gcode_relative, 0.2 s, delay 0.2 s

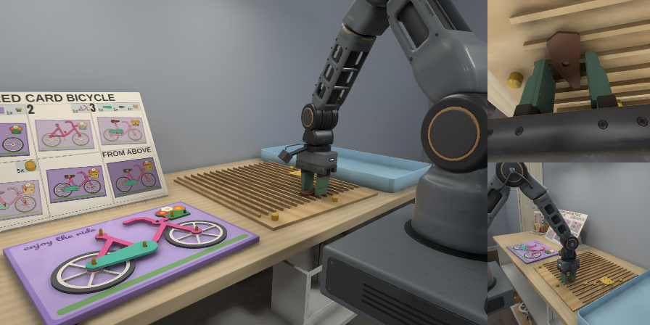R 434 -123 28, 0 0 -100, 100 -5 0, 36. Base. Camera -81 584 291, 73 -65 -23, -66 -75 2

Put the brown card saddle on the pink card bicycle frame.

G91 G1 X0.0 Y0.0 Z0.0 A0.0 B0.0 C0.0 S0.0
